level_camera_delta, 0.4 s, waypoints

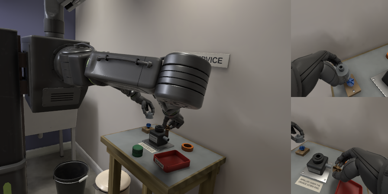R 122 287 773, -25 89 39, 84 0 55, 20, tips 13 22 104, 21 53 105, 6 55 105, -8 34 49, -18 34 44. L 50 324 1046, 32 87 -38, -76 0 -65, 30, tips 13 -17 104, 20 -60 105, 5 -59 106, -9 -36 47, -18 -35 43. Camera 421, 2 21 98, 100 -9 0

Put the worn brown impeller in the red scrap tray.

R515544429499511500485t503517495i498491497m500491497r500501498l500501498 L500500500500500500485t502480494i499511498m500511497r500501501l501501501
